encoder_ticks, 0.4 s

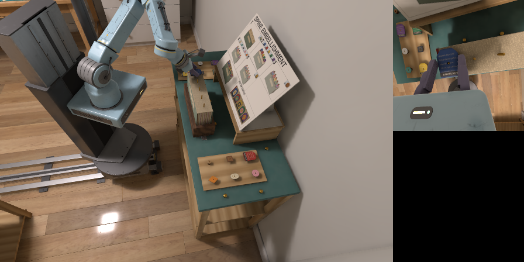R joints -75 57 -101 131 -54 -90 -68, 500 127 991, 57 30 -77, 47 -88 1, 41. Torso joints 459. Base. Camera 708 -609 1670, -14 54 -83, 95 30 4
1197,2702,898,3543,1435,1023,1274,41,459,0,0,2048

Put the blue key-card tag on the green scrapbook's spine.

1208,2717,919,3559,1466,1019,1254,35,459,0,0,2048
